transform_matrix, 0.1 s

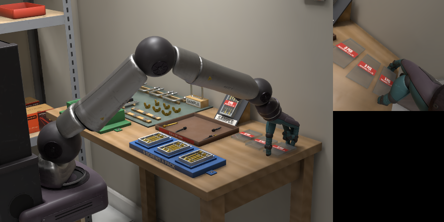R 671 -243 14, 1 0 -100, 100 -2 1, 85, tips 15 -4 124, 24 96 125, 6 97 125, -10 40 66, -22 39 59. Base. Camera -537 -1192 653, 60 74 -32, 77 -64 -4
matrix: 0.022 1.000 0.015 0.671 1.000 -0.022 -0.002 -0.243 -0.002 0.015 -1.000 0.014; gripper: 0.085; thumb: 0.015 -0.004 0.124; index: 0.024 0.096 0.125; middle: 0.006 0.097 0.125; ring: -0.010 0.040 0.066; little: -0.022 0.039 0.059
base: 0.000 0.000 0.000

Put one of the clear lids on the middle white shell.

matrix: 0.023 1.000 0.013 0.671 1.000 -0.023 -0.001 -0.243 -0.001 0.013 -1.000 0.014; gripper: 0.069; thumb: 0.016 0.011 0.125; index: 0.024 0.089 0.126; middle: 0.006 0.090 0.125; ring: -0.010 0.040 0.063; little: -0.021 0.039 0.056
